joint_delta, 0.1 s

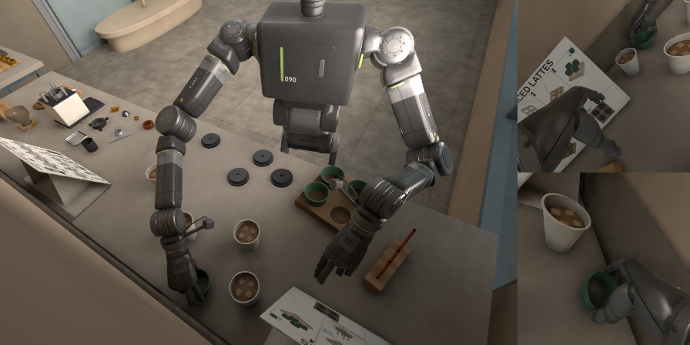R joints 61 27 -73 50 76 -40 -13, 640 -197 34, 0 0 -100, 86 50 0, 74, tips 15 4 124, 24 94 125, 7 93 125, -10 40 65, -21 39 59. L joints 37 31 -30 100 44 -78 5, 520 172 151, 0 0 -100, -87 49 0, 96, tips 15 9 124, 24 -103 125, 6 -103 126, -10 -41 66, -21 -39 59. Torso joints 387. Base. Camera 802 119 847, -58 -24 -78, -29 95 -9

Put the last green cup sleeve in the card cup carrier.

R506506499514495492512483t500512500i499494500m500493500r500500498l501500498 L506500501503503492503500t500500500i500500500m500500500r500500500l500500499 B500500500
